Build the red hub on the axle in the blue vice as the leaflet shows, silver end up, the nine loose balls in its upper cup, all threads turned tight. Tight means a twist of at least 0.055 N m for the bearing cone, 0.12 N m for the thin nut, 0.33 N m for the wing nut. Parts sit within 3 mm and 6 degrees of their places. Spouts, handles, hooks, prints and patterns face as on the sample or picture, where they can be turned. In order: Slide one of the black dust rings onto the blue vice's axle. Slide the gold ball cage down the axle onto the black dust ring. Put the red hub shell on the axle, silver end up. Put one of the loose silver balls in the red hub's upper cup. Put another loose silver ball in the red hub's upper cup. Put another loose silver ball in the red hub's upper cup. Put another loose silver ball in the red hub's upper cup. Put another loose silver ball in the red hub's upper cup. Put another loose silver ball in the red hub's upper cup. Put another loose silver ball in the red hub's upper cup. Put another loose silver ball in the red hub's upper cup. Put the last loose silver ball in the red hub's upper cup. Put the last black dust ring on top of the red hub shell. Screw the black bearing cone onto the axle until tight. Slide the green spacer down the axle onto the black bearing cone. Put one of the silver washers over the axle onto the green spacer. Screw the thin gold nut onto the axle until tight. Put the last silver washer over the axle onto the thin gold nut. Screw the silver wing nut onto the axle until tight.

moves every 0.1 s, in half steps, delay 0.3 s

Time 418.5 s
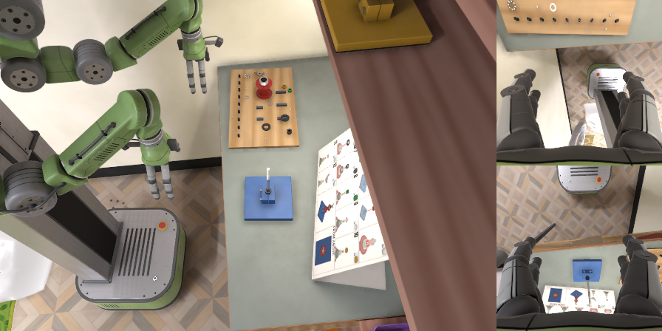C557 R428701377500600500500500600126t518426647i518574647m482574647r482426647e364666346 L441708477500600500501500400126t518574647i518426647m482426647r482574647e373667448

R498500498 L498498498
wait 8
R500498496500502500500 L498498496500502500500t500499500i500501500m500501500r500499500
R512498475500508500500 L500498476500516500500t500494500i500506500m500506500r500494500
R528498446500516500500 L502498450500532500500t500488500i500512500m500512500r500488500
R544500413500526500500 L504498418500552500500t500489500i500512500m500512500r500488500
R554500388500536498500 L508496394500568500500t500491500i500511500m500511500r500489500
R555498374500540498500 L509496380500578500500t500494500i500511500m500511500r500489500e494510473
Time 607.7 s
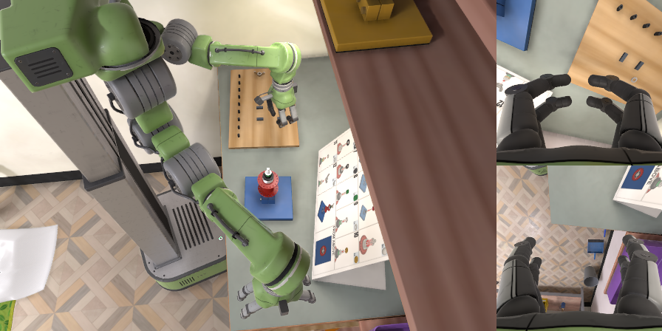C557 R499698295500600500598500521126t518426647i518574647m482574647r482426647e455660353 L508729447500600499456501590022t518519631i518481631m482481630r482519631e433665464

L513544621502464498500
L513544621502466498500
L513544623500468500500
L513544621500472500500
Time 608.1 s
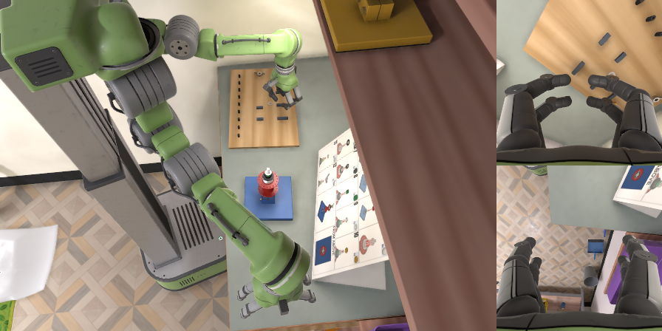C557 R499698295500600500598500521126t518426647i518574647m482574647r482426647e455660353 L512739473500600499432500573022t518519631i518481631m482481630r482519631e435668473

L514542615502476498500
L511532591502484498500
L507520563502490498500
L502508532
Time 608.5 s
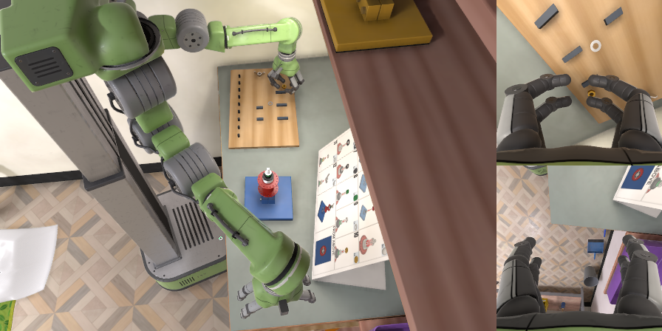C557 R499698295500600500598500521126t518426647i518574647m482574647r482426647e455660353 L515749499499600499416500555022t518519631i518481631m482481630r482519631e441670484

hold
L498498500
hold
L500502500
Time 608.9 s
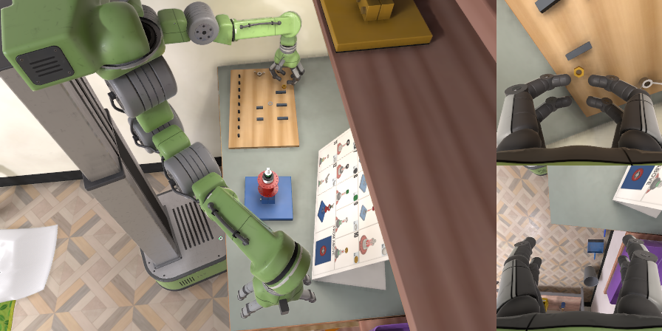C557 R499698295500600500598500521126t518426647i518574647m482574647r482426647e455660353 L516754514500600499412500547022t518519631i518481631m482481630r482519631e446670490

L500516500
L500528500
L498530500
L498520500
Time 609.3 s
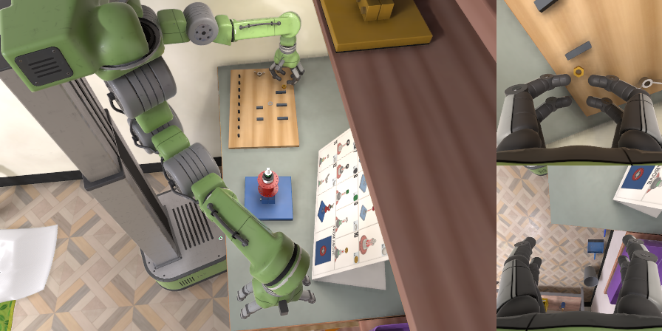C557 R499698295500600500598500521126t518426647i518574647m482574647r482426647e455660353 L516754514500600500412500547022t518519631i518481631m482481630r482519631e446670490

L496512500
hold
L498498502
Lt500497500i500503500m500502501r500497500
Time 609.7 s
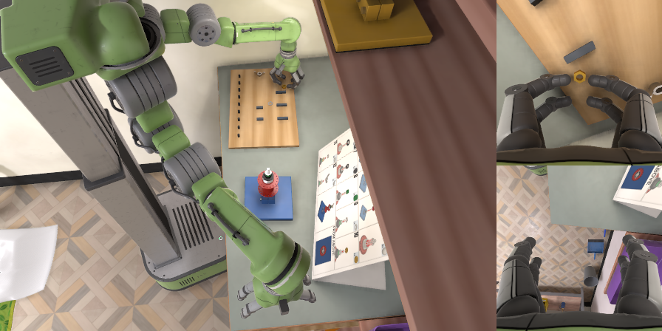C557 R499698295500600500598500521126t518426647i518574647m482574647r482426647e455660353 L517760514500600500412500547022t518519631i518481631m482481630r482519631e447672491

Lt500495500i500506500m500505501r500494500
hold
Lt500496500i500506500m500506500r500494500
Lt500497500
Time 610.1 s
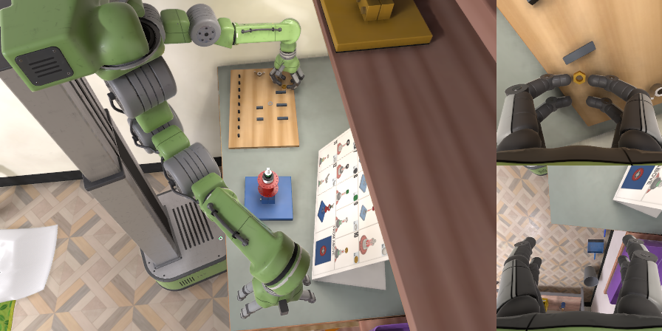C557 R499698295500600500598500521126t518426647i518574647m482574647r482426647e455660353 L517760514500600500412500547020t518518631i518482631m482482631r482518631e447672491

Lt500501499i500502499m500502499r500498499
Lt500499497i500505496m500504497r500496497
Li500506496
Lt500496499i500506498m500505498r500495498
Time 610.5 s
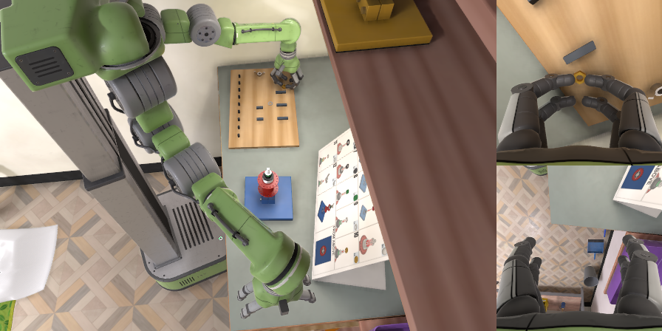C557 R499698295500600500598500521126t518426647i518574647m482574647r482426647e455660353 L517760514500600500412500547012t518514631i518486632m482488631r482512631e447672491

Li500506498m500504499
Lt500495499m500504499r500496499
Lt500494497i500508496m500504498r500496498
Li500509496
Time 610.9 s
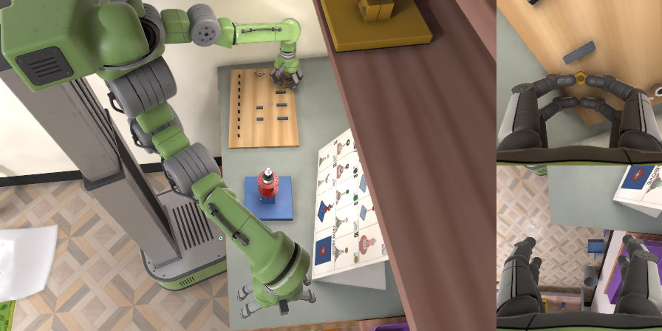C557 R499698295500600500598500521126t518426647i518574647m482574647r482426647e455660353 L517760514500600500412500547011t518515630i518488630m482492628r482508628e447672491

L496498500
L495482492
L494462477500498500500
L486446445500484500500e464510467
L476438412500470500500
L470436392500460500500
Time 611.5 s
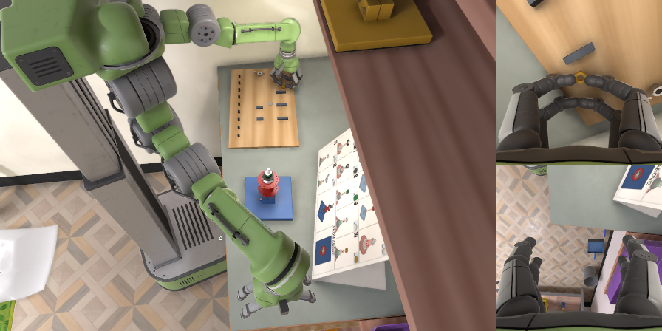C557 R499698295500600500598500521126t518426647i518574647m482574647r482426647e455660353 L516759513500600500412500547011t518514631i518488631m482494628r482506628e447672490

L470434386500452500500t500495498i500508496m500502500r500498500
L468440383498446502500
L471444382498442502500
L469450381498440502500t500496497i500507496m500501499r500499499e473480462
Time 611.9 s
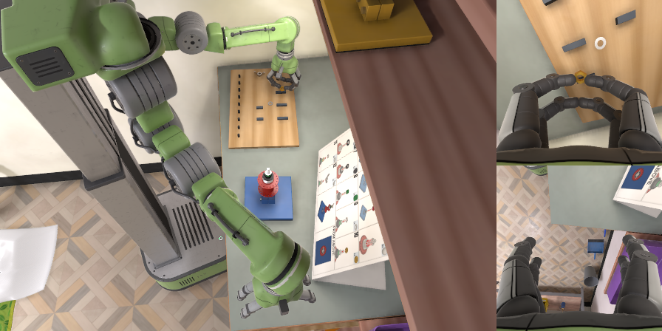C557 R499698295500600500598500521126t518426647i518574647m482574647r482426647e455660352 L513747496501600501405501530011t518514631i518488631m482494628r482506628e437672481

L469452377498438500500t500496498i500506497e475494462
L469456375498436500500t500497498i500505498m500499500r500501500
L467460375498434502500
L467462373498434502500
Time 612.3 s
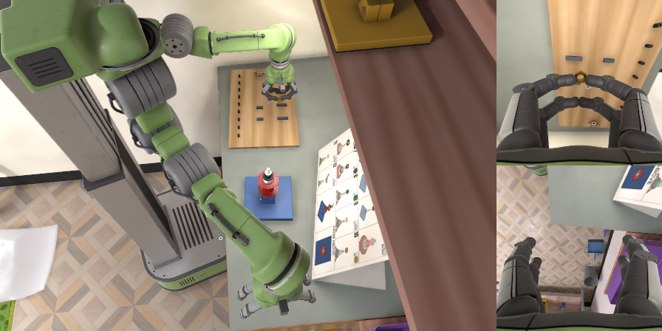C557 R499698295500600500598500521126t518426647i518574647m482574647r482426647e455660353 L507734471501600501401501489010t518514631i518488631m482493629r482506629e429667472

L467464373498434502500t500496498i500505497m500501500r500499500
L467464373498436500500r500499499
L467464373498440500500i500506496
L467466373498442500500m500501499
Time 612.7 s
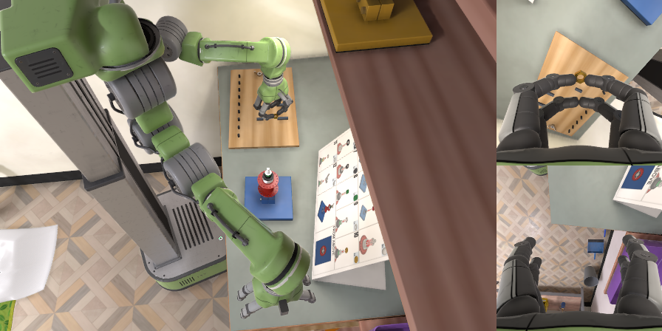C557 R499698295500600500598500521126t518426647i518574647m482574647r482426647e455660353 L501726445500600501416501445010t518514631i518488632m482492629r482507629e426663464

L467468373498446500500i500506497r500499500
L469468375498452500500
L470470384498458500500
L475476406496470500500
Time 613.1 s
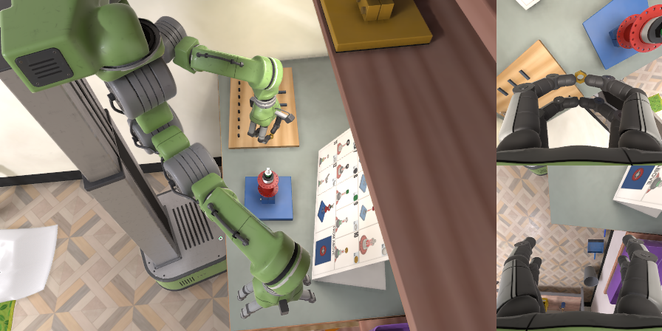C557 R499698295500600500598500521126t518426647i518574647m482574647r482426647e455660353 L494719418500600501449501414010t518514631i518488631m482493629r482507629e427656455

L481484436498484500500
L488492469498494500500
L495496492498498500500
hold
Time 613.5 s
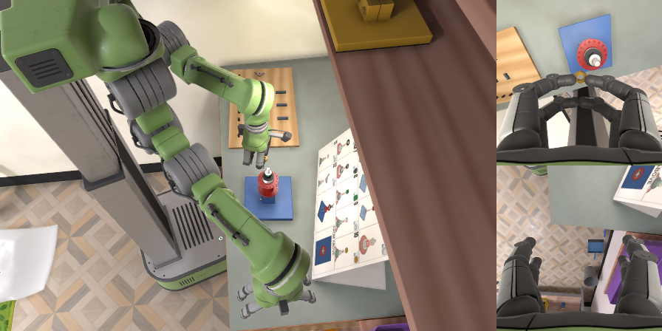C557 R499698295500600500598500521126t518426647i518574647m482574647r482426647e455660353 L489713393500600501476501403010t518514631i518488631m482493629r482507629e429651443

hold
hold
hold
hold
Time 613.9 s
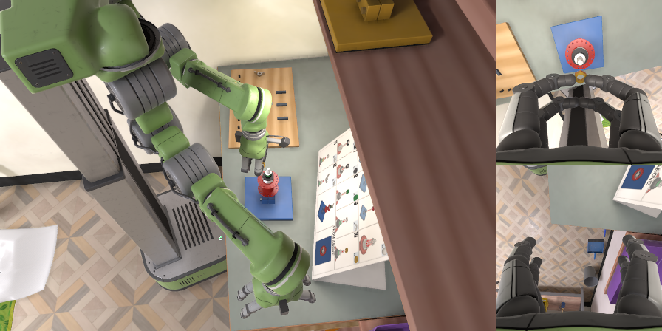C557 R499698295500600500598500521126t518426647i518574647m482574647r482426647e455660353 L488712389500600500479500402010t518514631i518488631m482493629r482507629e430650440

L498500502
hold
hold
hold
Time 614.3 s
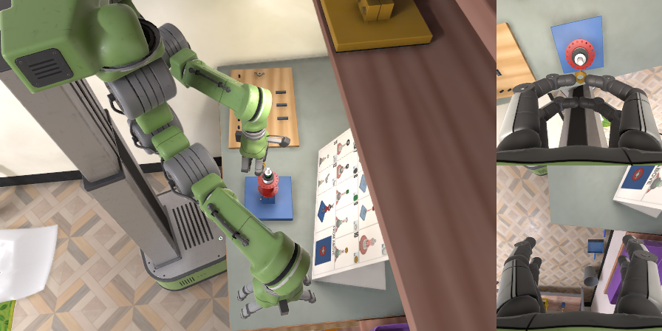C557 R499698295500600500598500521126t518426647i518574647m482574647r482426647e455660353 L488712389500600500479500402010t518514631i518488631m482493629r482507629e430651440

L510502497
L522504496
L518506495
L508508499
L502512502
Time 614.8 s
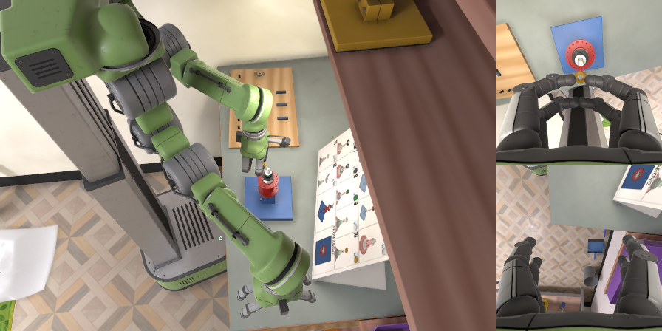C557 R499698295500600500598500521126t518426647i518574647m482574647r482426647e455660353 L489712389500600500479500402010t518514631i518488631m482493629r482507629e431651440

L498516502
L496524502
L496528502
L498518502
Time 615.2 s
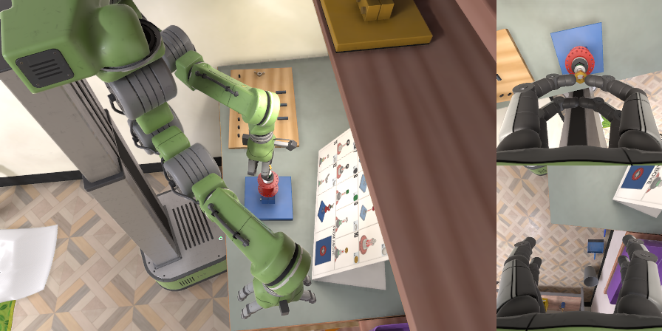C557 R499698295500600500598500521126t518426647i518574647m482574647r482426647e455660353 L492715388500600500479500402010t518514631i518488631m482493629r482507629e433651439

hold
hold
L500500504500526500500
L501500508500556500500
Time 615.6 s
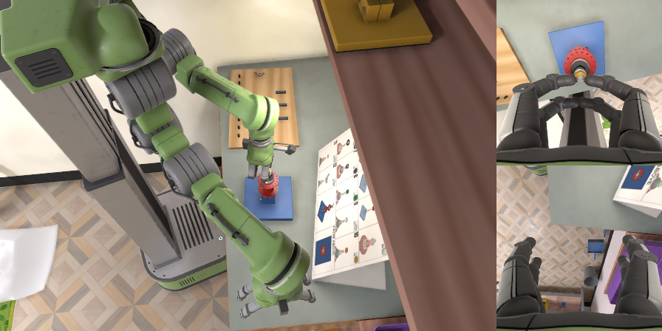C557 R499698295500600500598500521126t518426647i518574647m482574647r482426647e455660353 L492719388500600500479500402011t518514631i518488631m482493629r482507629e433653439

L505500512500586500500
L509500515500606500500
L513500513500616500500
L515500509500620500500
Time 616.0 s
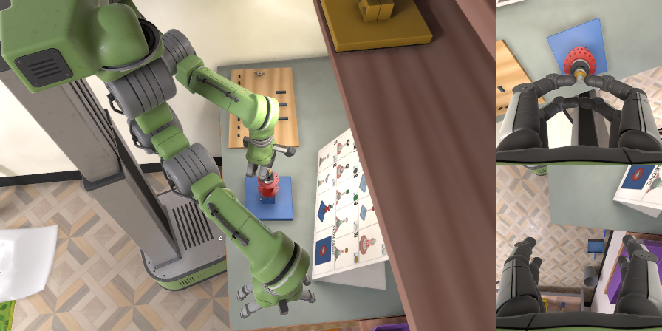C557 R499698295500600500598500521126t518426647i518574647m482574647r482426647e455660353 L492719389500600500461500408011t518514631i518488631m482493629r482507629e433654439

L516500505500618500500
L516500501500616498500t500496497r500499499
L516500497500618498500
L515498493502618500500m500502499
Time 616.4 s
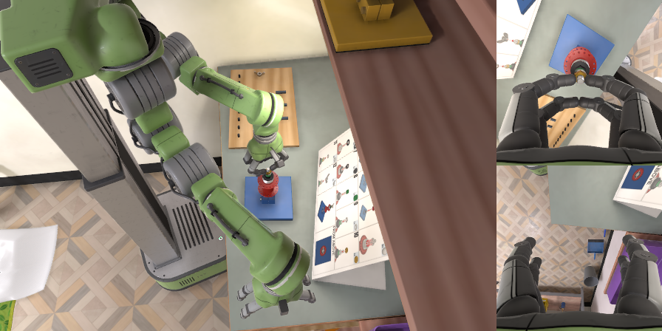C557 R499698295500600500598500521126t518426647i518574647m482574647r482426647e455660353 L495720391500600500406500466011t518514631i518488631m482493629r482507629e435658440

L513498489502618500500t500495497r500498499
L509498487500618498500t500494497i500507497m500503499
L505498484498618498500
L503498484500618500500
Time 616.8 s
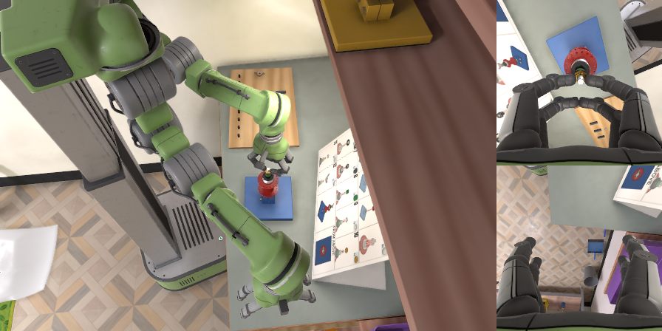C557 R499698295500600500598500521126t518426647i518574647m482574647r482426647e455660353 L499720390500600500413500550011t518514631i518488631m482493629r482507628e438660438

L497500482500618500500
L495500484500616500500t500495497i500506497m500501499
L491500483500618498500t500496497i500505497r500499500
L487500487500618498500m500499500r500500501
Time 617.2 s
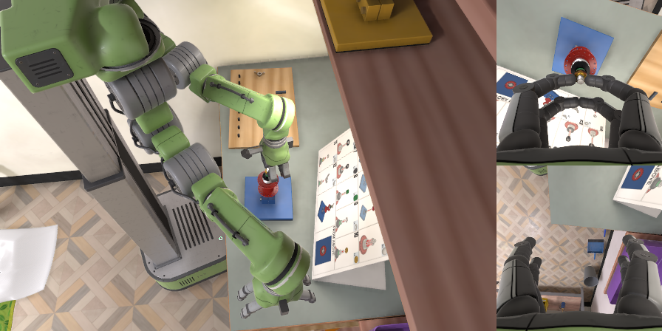C557 R499698295500600500598500521126t518426647i518574647m482574647r482426647e455660353 L501720388500600500472500596010t518514631i518488631m482494629r482507628e441662436

L483500489500618500500t500497498i500505498
L480500493500618500500
L480498497500618500500t500496498i500506498m500501500r500499499
L478498500500618500500t500495497i500506497m500502499r500498498
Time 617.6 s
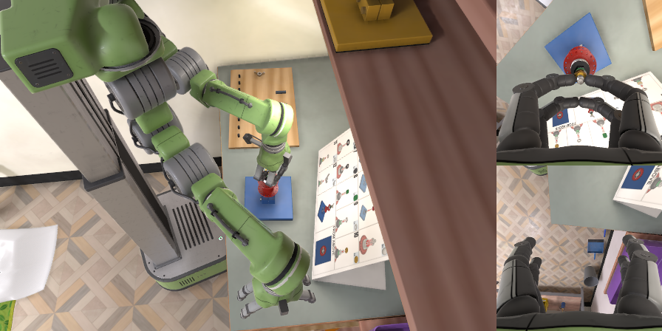C557 R499698295500600500598500521126t518426647i518574647m482574647r482426647e455660353 L500720383500600500564500577011t518514631i518488631m482493629r482507629e441665433

L480500505500616498500
L479500507500618498500t500496497r500499499
L481500511500618500500
L485500513500614502500t500497499i500505498
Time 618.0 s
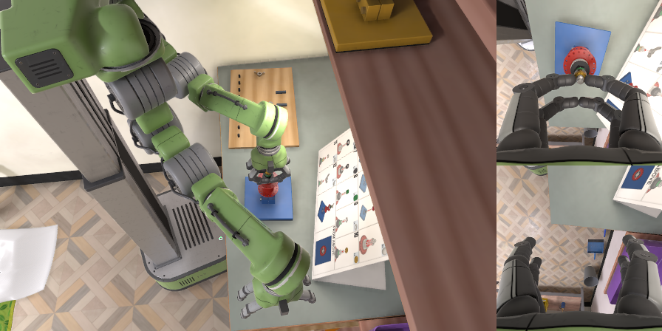C557 R499698295500600500598500521126t518426647i518574647m482574647r482426647e455660353 L496720382500600500600500501010t518514631i518488632m482493629r482507629e439668433

L489500513500592500500t500499500i500502500m500501500
L491500511500568500500t500501500i500499500m500499500r500501500
L496500506502534500500i500498500m500498500
L498498500502506500500t500502500i500497500m500497500r500502500
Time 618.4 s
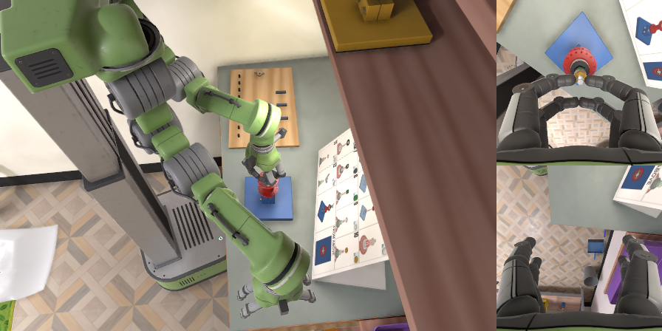C557 R499698295500600500598500521126t518426647i518574647m482574647r482426647e455660353 L493720383500600500573500432011t519514631i518488631m482493628r482507629e436673435

L500498496500480500500t500503500i500496500m500497500r500503500
L502498494498460500500t500506500i500494500m500492501r500509501
L505498492500430500500t500504499m500491501r500510501
L507498490500404500500t500502500
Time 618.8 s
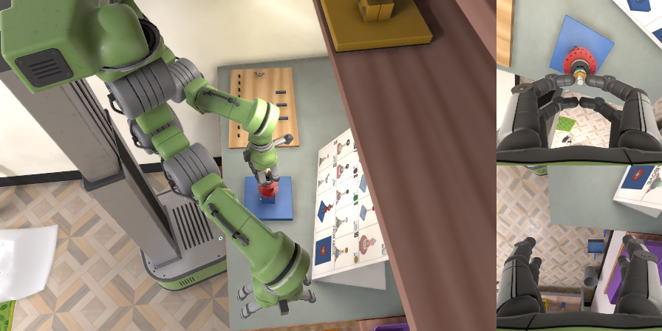C557 R499698295500600500598500521126t518426647i518574647m482574647r482426647e455660353 L492720385500600500541500409013t518515631i518486631m482491629r482508629e436674435

L511500493500392498500i500498499m500495501r500505501
L512500495500390498500
L514500499500390500500
L514498501498390500500
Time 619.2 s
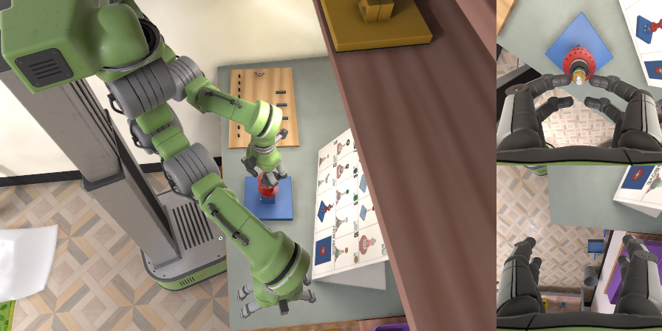C557 R499698295500600500598500521126t518426647i518574647m482574647r482426647e455660353 L494720383500600500578500438023t518520630i518481631m482483630r482517630e437671434

L514498505498390500500
L513500509500390500500
L511500511500390500500
L509498513500390498500
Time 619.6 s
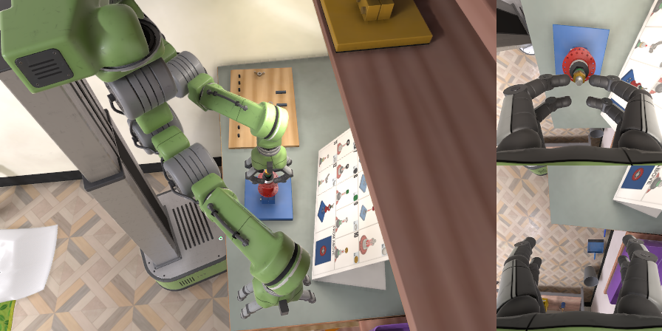C557 R499698295500600500598500521126t518426647i518574647m482574647r482426647e455660353 L497720382500600500599500515024t518520631i518480630m482481630r482519630e439666433

L505500514500390500500
L503500516500390500500
L499500518500390500500
L497500520500390500500
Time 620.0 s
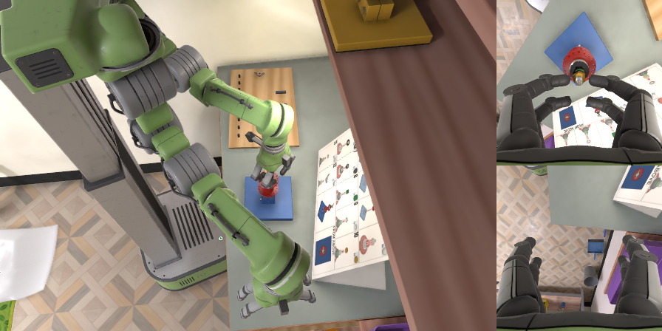C557 R499698295500600500598500521126t518426647i518574647m482574647r482426647e455660353 L500720384500600500557500582024t518520631i518480630m482481630r482519630e441662434

L493500520500390500500
L491500517500390500500
L487498513500390500500
L483498511500390500500
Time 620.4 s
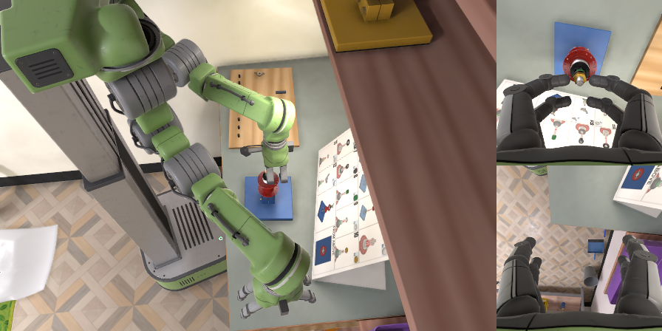C557 R499698295500600500598500521126t518426647i518574647m482574647r482426647e455660353 L501721387500600500489500599024t518520631i518480630m482481630r482519630e440659436

L481500509500390500500
L481500507500390500500
L480500505500390500500
L480500501500390500500
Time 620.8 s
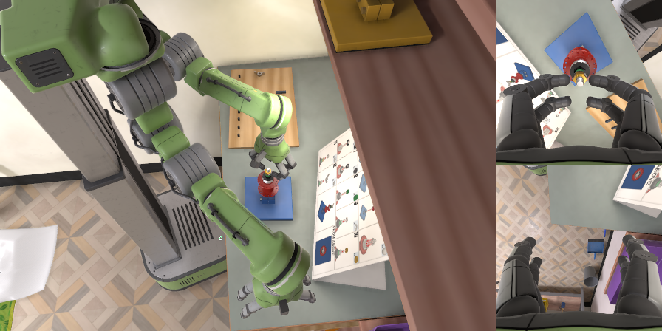C557 R499698295500600500598500521126t518426647i518574647m482574647r482426647e455660353 L499721390500600500420500561024t518520631i518480630m482481630r482519630e438656438

L480500497500390500500
L482498493500394500500t500495500i500503500m500502500r500498500
L486500493500416500500t500493500i500505500m500504500r500496500
L490500495500444500500r500495500
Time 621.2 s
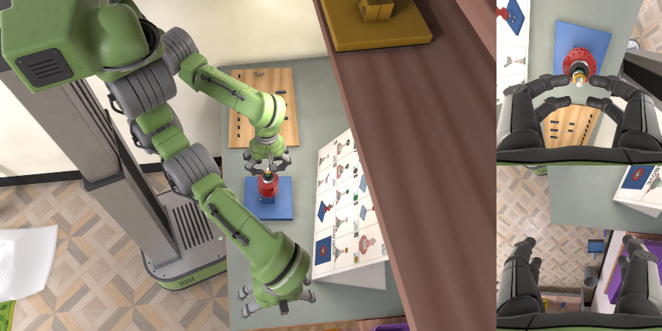C557 R499698295500600500598500521126t518426647i518574647m482574647r482426647e455660353 L495721391500600500403500474024t518520631i518480630m482481630r482519630e435653440

L494500498500472500500i500505500m500504500r500495500
Lt500502499i500505500m500504500r500495500
L498498502i500500499m500504501r500495501
Li500499499m500504500r500496500
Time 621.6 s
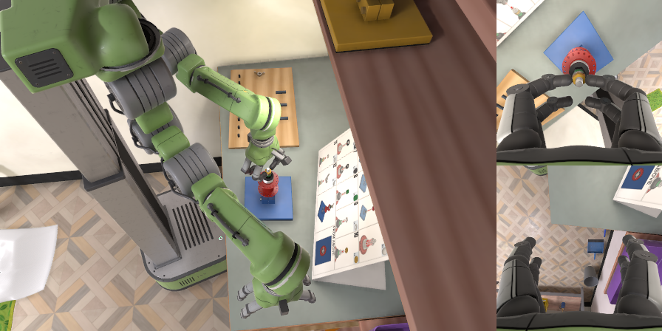C557 R499698295500600500598500521126t518426647i518574647m482574647r482426647e455660353 L493721389500600500437500423015t519514631i518483631m482484630r482516630e434653439

L498498502500504500500t500497499i500505497m500504498r500497498
L500498504500526500500t500492497i500512495m500508495r500492495
L504498506500554498500t500489495i500516492m500512492r500488492
L507500509500584498500r500490494
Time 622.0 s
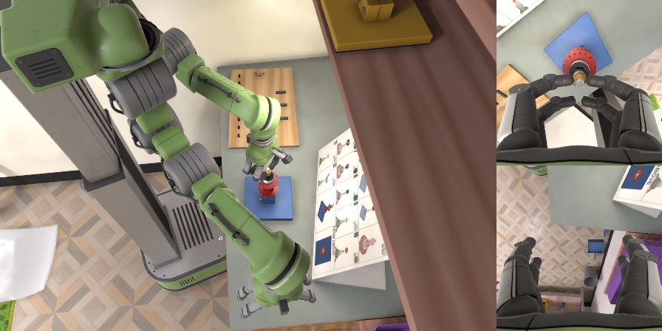C557 R499698295500600500598500521126t518426647i518574647m482574647r482426647e455660353 L493721389500600500440500420016t518516630i518484630m482488631r482511631e434653439

L511500509500606500500t500490495i500516492m500508496r500492496
L516500507500616500500
L516500503500618500500
L516500499500618500500r500492495
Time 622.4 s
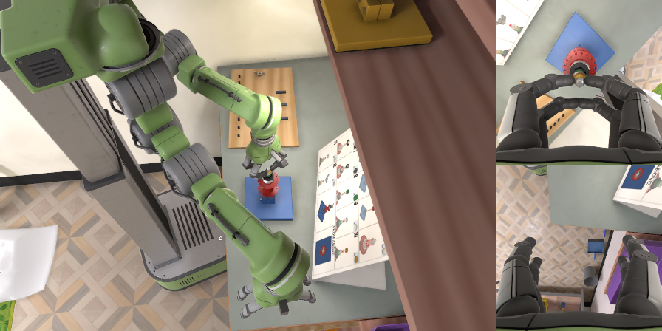C557 R499698295500600500598500521126t518426647i518574647m482574647r482426647e455660353 L494721390500600500415500448012t518514630i518486630m482493627r482506627e434655440

L514500495500618500500
L513500491500618498500
L511500489500618498500
L507500486502618498500
